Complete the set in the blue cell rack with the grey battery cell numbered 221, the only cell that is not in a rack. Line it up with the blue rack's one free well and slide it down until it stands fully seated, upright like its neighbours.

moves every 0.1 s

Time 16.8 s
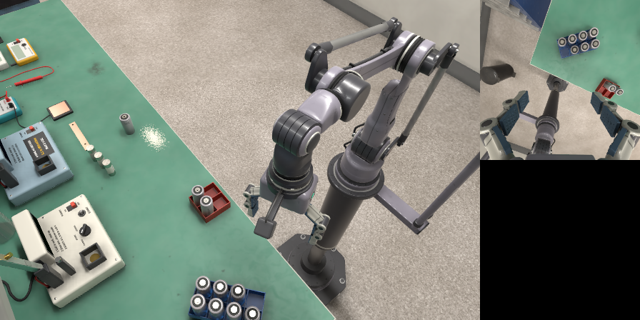C554 R519642318502600493412505548106

hold
R498500502499501501500
R496501505498502502500
R491503510496504503500
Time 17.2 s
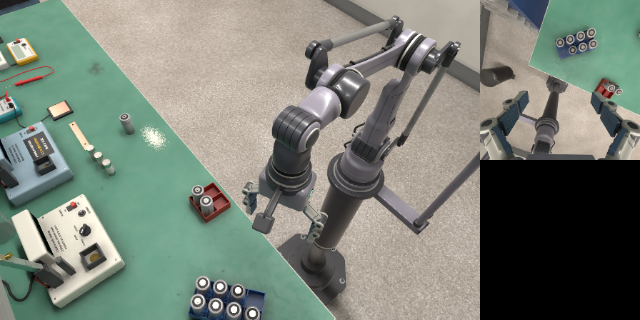C554 R518643319500600490413505550106

R486504515493507505500
R481505520490509507500
R478506523489510508500
R477507524489511509500
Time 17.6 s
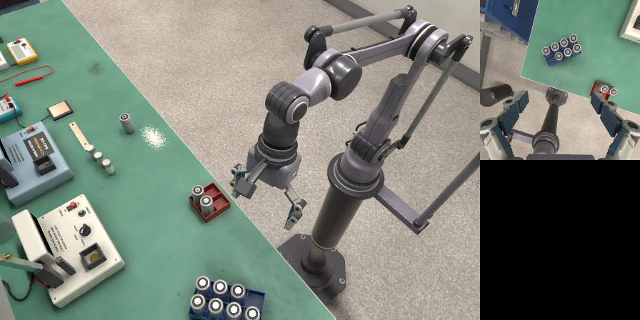C554 R509645328487596477421504561106

R478507525488511510500
R478507525489510510500
R478507525489510510500
R478508525489510511500
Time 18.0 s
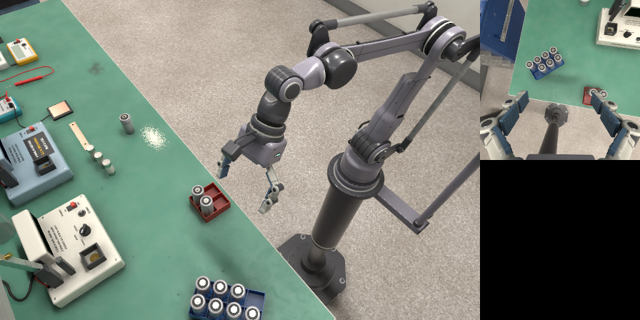C554 R500649339469588464430505572106

R478508525490510512500
R478508525490510512500
R478508525490510512495
R478508525491510513500
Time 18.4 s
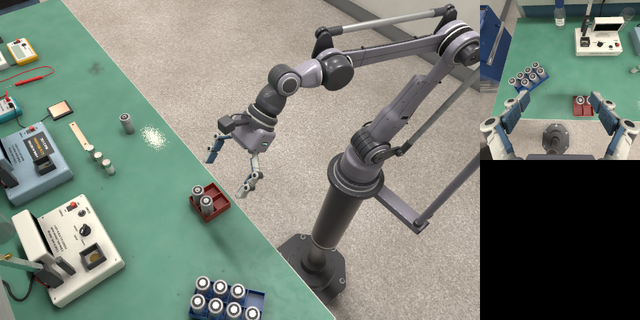C554 R490652350448574458441505581101

R478508525492509513495
R478508525492509514500
R478508525492509514497
R479508525493509514500
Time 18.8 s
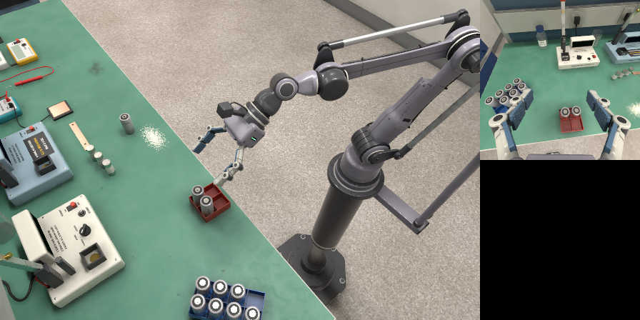C554 R481656361429556458452504587095

R479508525494509515496
R478509525495510515500
R478509525495510515495
R478509526496510514500
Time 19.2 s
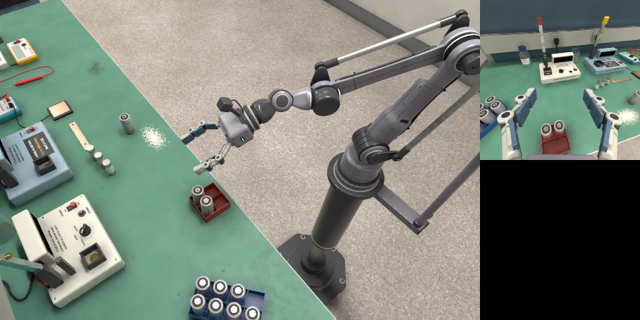C554 R471660372413535466464501593085

R478510527496510514495
R477510527496511514500
R477510528497512514495
R476511529497513513500
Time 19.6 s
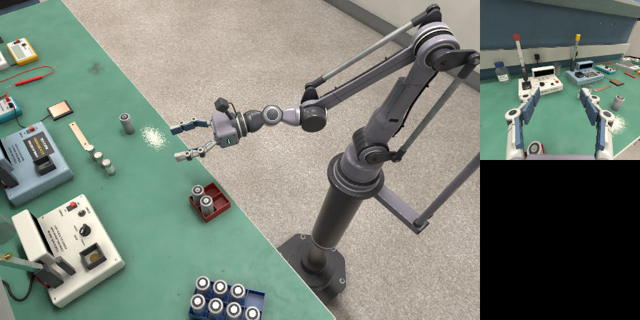C554 R461664384403513480480500598074

R476512531497514511495
R478512528498513508500
R483510522499510505500
R485508520499509504500
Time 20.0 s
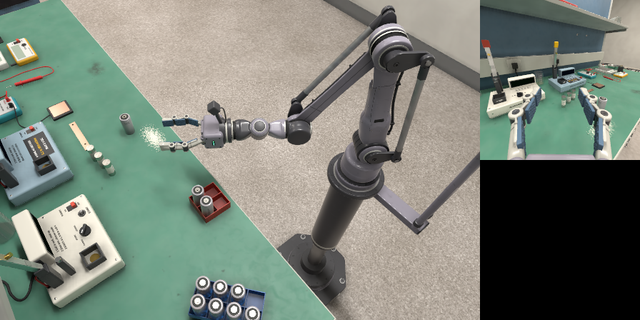C554 R453669395400502497497502600069

R486507519499508503496
R486507519499509502500
R487508519498509500500
R486509518498510498500
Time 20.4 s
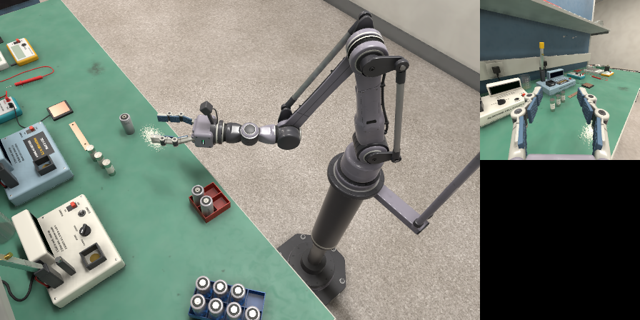C554 R447672403401499510510504599065

R486509518499510498497
R482510521499511497500
R478513527497514494500
R476515528496515490500
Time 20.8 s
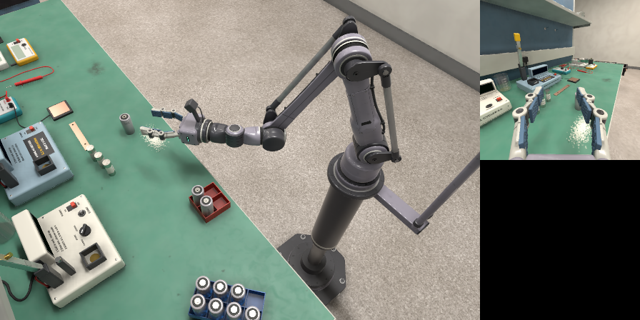C554 R438677413404507529529506596062

R478515526497513488500
R479515524497511486500
R480515523496509485500
R481514520495507484500
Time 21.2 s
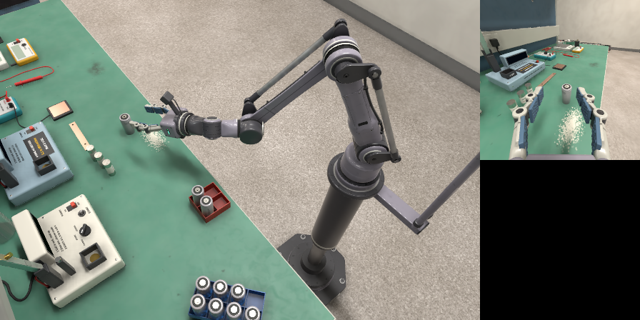C554 R429684424414528542544503590062

R483513518495506484500
R485512516495504485500
R487511512495502487500
R489509509495501490500
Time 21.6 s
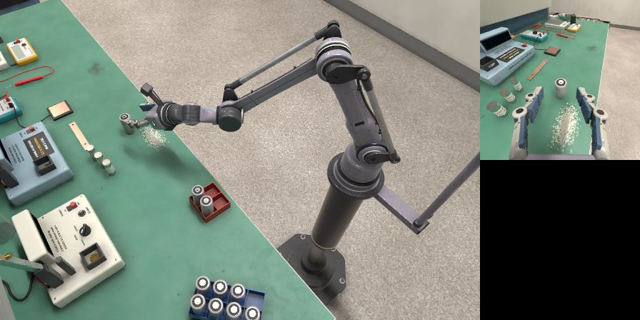C554 R423689430424549543549500587062

R491507507496500493500
R494505504498499495500
R496503502499499496500
R498501501499500498500
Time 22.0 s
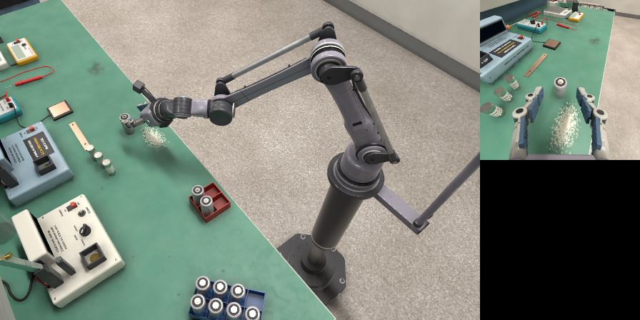C554 R421691432428556540548500587062

R500500501
hold
hold
hold
R496502502
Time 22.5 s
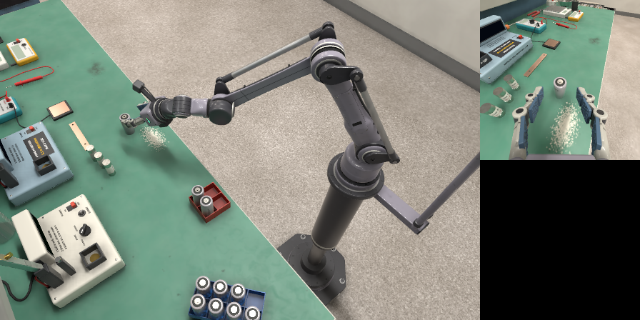C554 R421691432428556540549500587062

R492505505
R487509509
R483512510500500500488
R484512509
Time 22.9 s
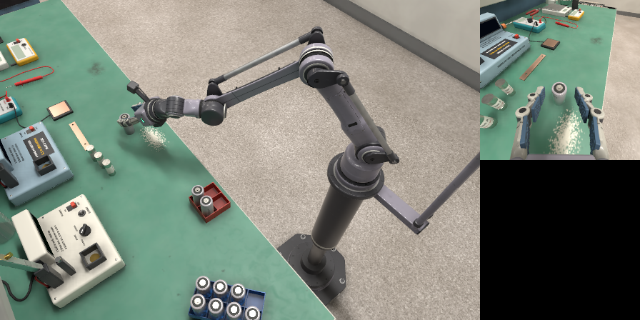C554 R414695435428556540549500587050

R487510507500500500492
R491507505
R495504503
hold
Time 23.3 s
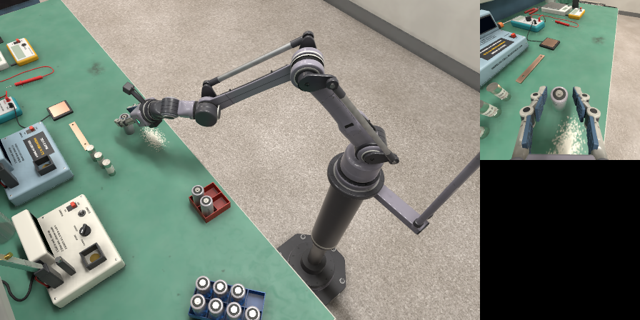C554 R411697437428556541549500587048

hold
hold
R500500500500500500476
hold
hold
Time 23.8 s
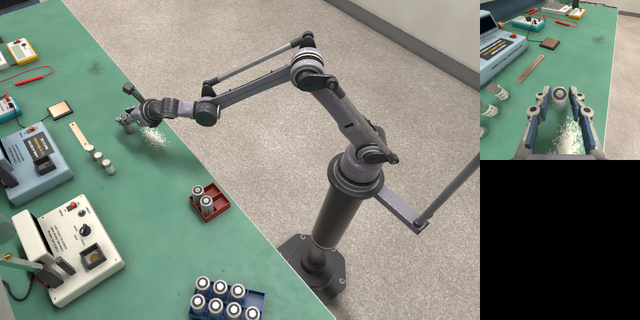C554 R411697437428556540549500587033

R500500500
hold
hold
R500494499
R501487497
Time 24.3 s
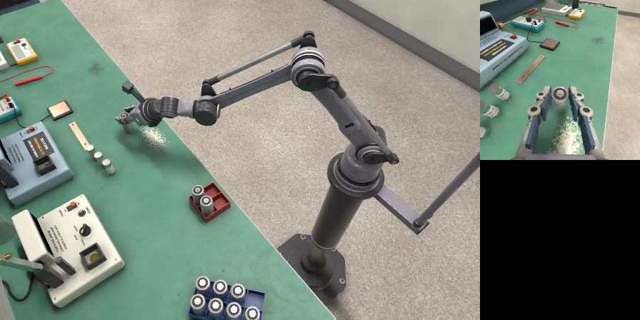C554 R411696437428556541549500587032

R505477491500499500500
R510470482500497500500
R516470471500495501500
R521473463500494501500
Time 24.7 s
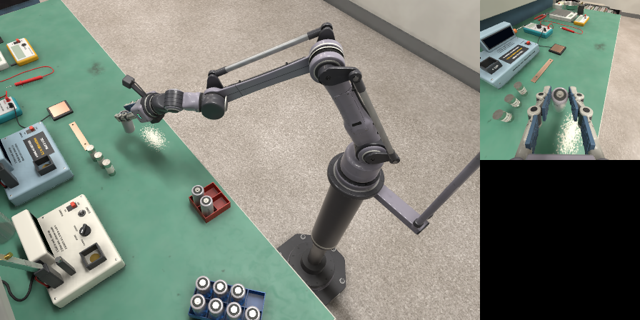C554 R417684427426556536544500590027

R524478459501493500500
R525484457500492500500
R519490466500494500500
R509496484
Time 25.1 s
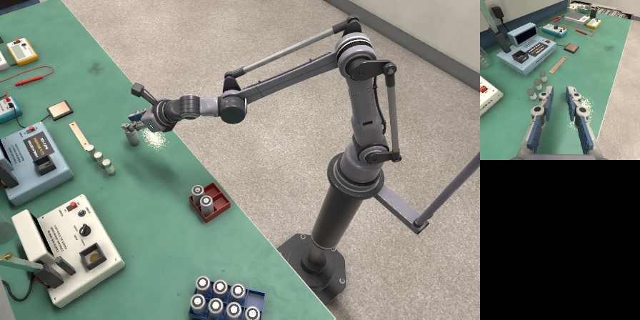C554 R426678412423556530536500593024

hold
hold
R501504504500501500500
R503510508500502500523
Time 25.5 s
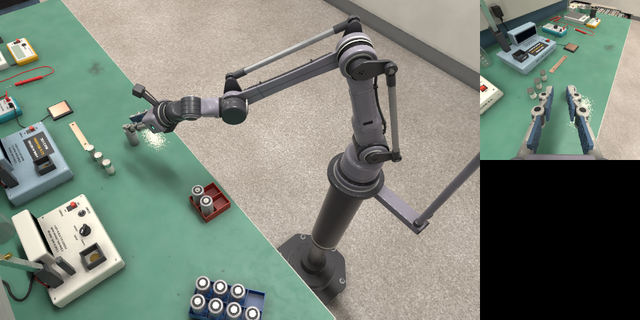C554 R426679413423556531537500593024

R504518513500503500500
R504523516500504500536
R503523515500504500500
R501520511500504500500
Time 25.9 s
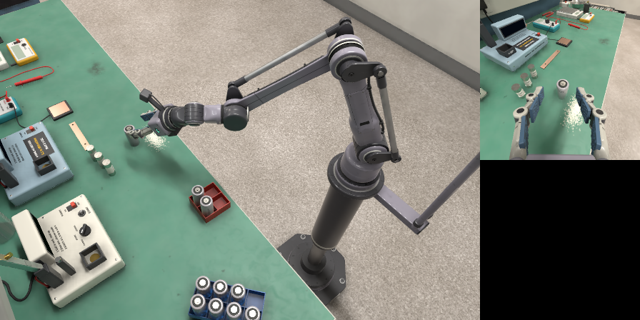C554 R427688419424555535542500591060

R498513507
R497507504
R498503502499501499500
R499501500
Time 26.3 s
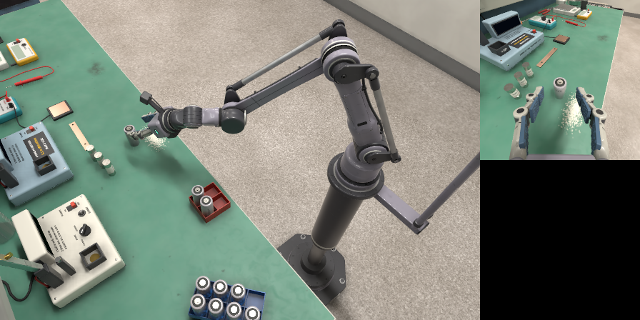C554 R427691420426556536544500590060

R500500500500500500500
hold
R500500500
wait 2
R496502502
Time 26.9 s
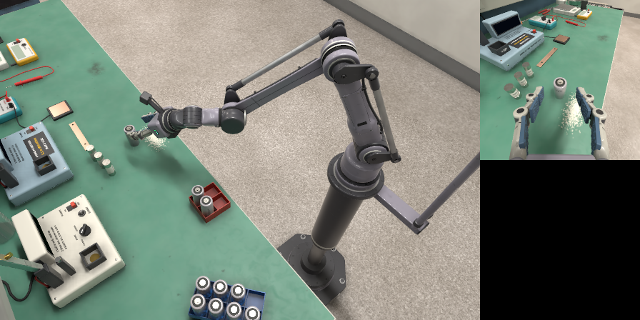C554 R426691420425556536543500590060

R492505504
R487508507
R483511509500500500489
R484511508
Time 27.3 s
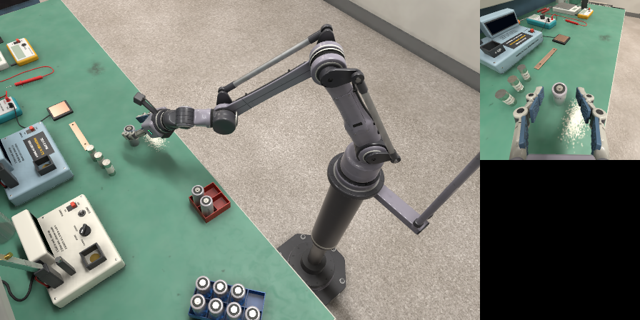C554 R420695424425556536544500590056

R487509505500500500488
R492506504
R495504503
hold
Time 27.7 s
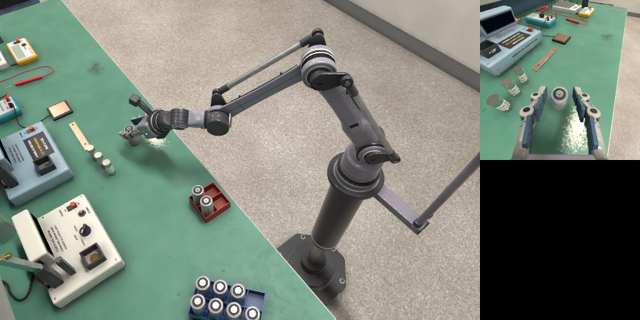C554 R417697425425556536543500590048

hold
hold
R500500500500500500476
hold
hold
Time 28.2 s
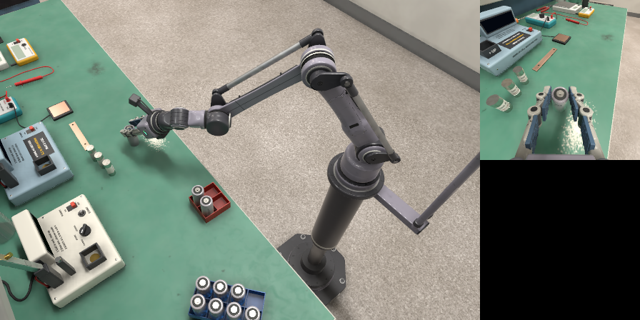C554 R417697425425556536543500590032

R500500500
hold
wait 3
R500494499
R501487497
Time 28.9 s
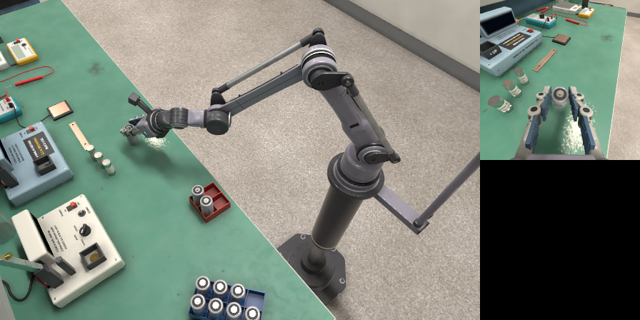C554 R417696425425556536544500590032

R505477491500499500500
R510470484500497500500
R516469473500495500500
R521472464500494501500
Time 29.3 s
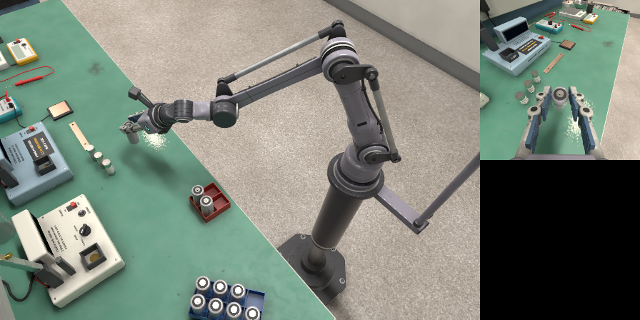C554 R422684416424556532539500592032

R524478459500493501500
R526482457500492500500
R527486457500491500500
R527489457500490500500
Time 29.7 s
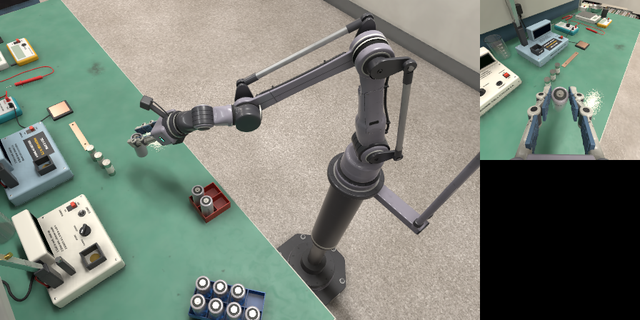C554 R434676397420556522527500596032

R527491457500490500500
R528492456500490500500
R529493456500489500500
R530494457500488500500
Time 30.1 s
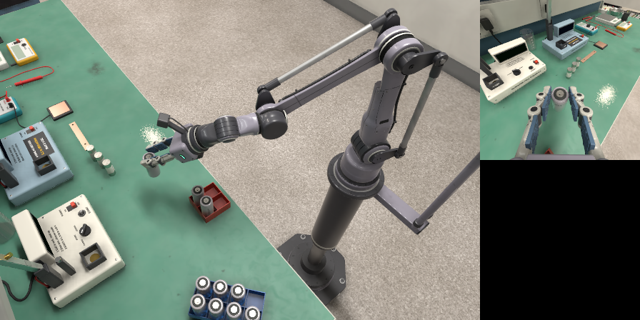C554 R446673378418556510512500599032

R531495457500488500500
R531496458500489500500
R532497458500488500500
R533497458499488500500
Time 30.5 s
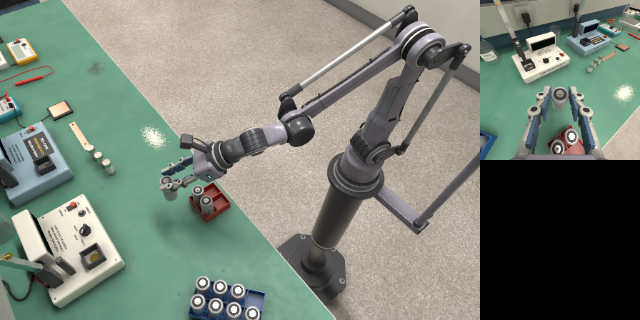C554 R460672359417556495494499600032

R533497459499488500500
R533498460500488500500
R534498460500488500500
R535498460500488500500
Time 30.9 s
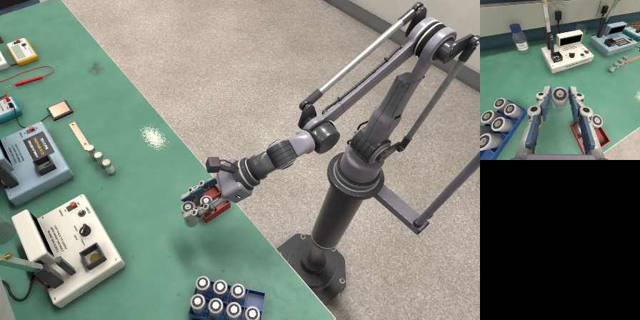C554 R475671342419556481476499597032

R536499460500488500500
R536500461499489500500
R536500461499489500500
R536500462500489500500
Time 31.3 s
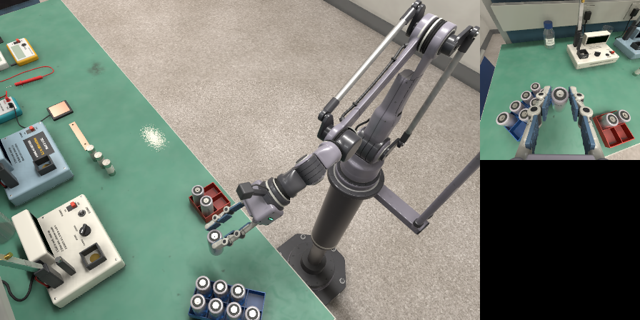C554 R490671324423556467461500592032

R536501463500490499500
R534502465500491499500
R530503469500492500500
R526503474500494500500
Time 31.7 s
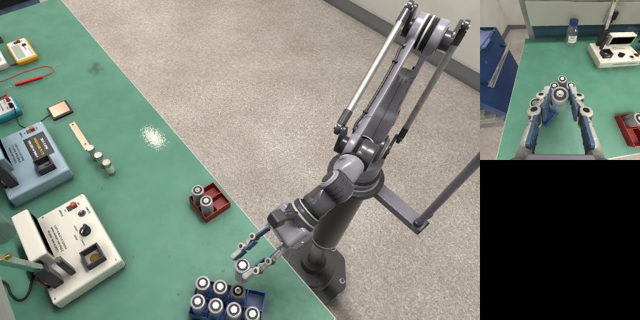C554 R504672310428556459450499586032

R521503479499495500500
R516503484
R510503489500498500500
R506502494
